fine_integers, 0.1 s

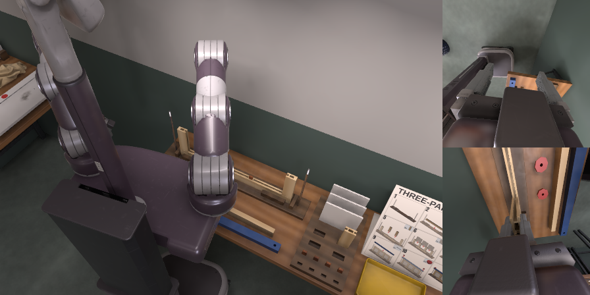R 422 -56 187, 1 0 -100, -99 17 -1, 19. L 270 374 203, -1 -1 -100, 99 -17 -1, 94. Base. Camera -400 -393 1276, 58 22 -78, 34 -94 -2
42173,-5633,18718,-20210,23954,-33,1853,27044,37435,20304,23985,20281,-178,9400,0,0,0

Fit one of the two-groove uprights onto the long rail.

42181,-5657,18146,-20207,23948,-36,36,27046,37421,20306,23988,20282,-180,9400,-2,-2,0
